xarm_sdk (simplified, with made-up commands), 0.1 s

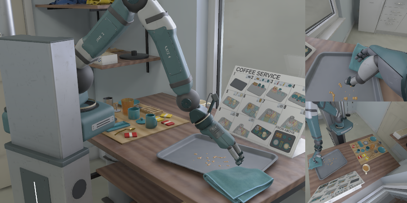R 267 -479 75, 59 -7 -80, -45 -86 -25, 72, tips 15 3 124, 21 90 125, 4 90 125. Base. Camera -769 -852 586, 80 53 -29, 54 -84 -2
arm.set_servo_cartesian([267.4, -478.7, 75.1, -162.9, -32.7, -36.9])
arm.set_gripper_position(635)
arm.move_thumb(15.0, 3.2, 124.1)
arm.move_index(20.8, 89.9, 125.3)
arm.move_middle(3.8, 90.0, 125.3)
base.move(0.0, 0.0, 0.0)

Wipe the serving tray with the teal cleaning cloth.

arm.set_servo_cartesian([221.7, -514.7, 71.5, -173.1, -32.1, -28.6])
arm.set_gripper_position(633)
arm.move_thumb(15.0, 3.2, 123.9)
arm.move_index(20.8, 89.6, 125.3)
arm.move_middle(3.7, 90.1, 125.2)
